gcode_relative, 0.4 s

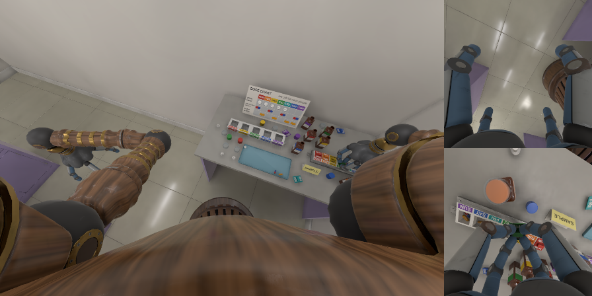R 328 -682 95, -1 1 -100, 74 67 0, 19, tips 0 -20 178, 18 -1 178, 0 18 178, -18 1 178. L 437 650 72, 0 0 -100, 69 -73 0, 195, tips 0 110 179, 110 0 179, 0 -110 179, -110 0 179. Camera 96 -7 847, 44 -3 -89, -8 -100 0

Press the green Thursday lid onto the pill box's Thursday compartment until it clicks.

T1 G91 G1 X27.8 Y-35.5 Z-23.7 A0.0 B0.1 C-19.1 S3.8
T1 M100 (middle) 1.2 0.0 0.0
T1 M100 (ring) -0.9 -1.2 0.8
T2 G91 G1 X0.3 Y-0.5 Z0.1
